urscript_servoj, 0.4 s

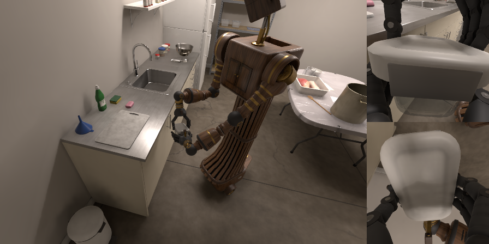R joints 2 -1 102 -151 94 21, 484 -118 938, 14 49 -86, -96 28 0, 92, tips 0 -59 145, 23 50 146, 0 51 147, -23 51 146. L joints 31 -10 28 -117 86 150, 495 -93 889, -25 -92 -29, -97 26 0, 115, tips 0 66 145, 23 -71 147, 0 -67 147, -23 -52 149. Torso joints 932. Camera 1050 721 1844, -44 -63 -65, -85 52 7
servoj([0.0270, -0.0141, 1.7878, -2.6409, 1.6408, 0.3613]) # right
rq_move(69) # right
set_thumb([0.000, -0.059, 0.145]) # right
set_index([0.023, 0.050, 0.146]) # right
set_middle([0.000, 0.051, 0.147]) # right
set_ring([-0.023, 0.051, 0.146]) # right
servoj([0.5362, -0.1713, 0.4947, -2.0428, 1.4943, 2.6116]) # left
rq_move(22) # left
set_thumb([0.000, 0.066, 0.145]) # left
set_index([0.023, -0.071, 0.147]) # left
set_middle([0.000, -0.067, 0.147]) # left
set_ring([-0.023, -0.052, 0.149]) # left
set_torso([0.932])

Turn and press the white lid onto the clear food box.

servoj([0.0295, -0.0180, 1.7852, -2.6441, 1.6431, 0.3580]) # right
rq_move(100) # right
set_thumb([0.000, -0.032, 0.145]) # right
set_index([0.023, 0.036, 0.146]) # right
set_middle([0.000, 0.038, 0.147]) # right
set_ring([-0.023, 0.037, 0.146]) # right
servoj([0.5323, -0.1687, 0.5011, -2.0404, 1.4956, 2.6144]) # left
rq_move(0) # left
set_thumb([0.000, 0.075, 0.145]) # left
set_index([0.023, -0.074, 0.147]) # left
set_middle([0.000, -0.074, 0.146]) # left
set_ring([-0.023, -0.073, 0.146]) # left
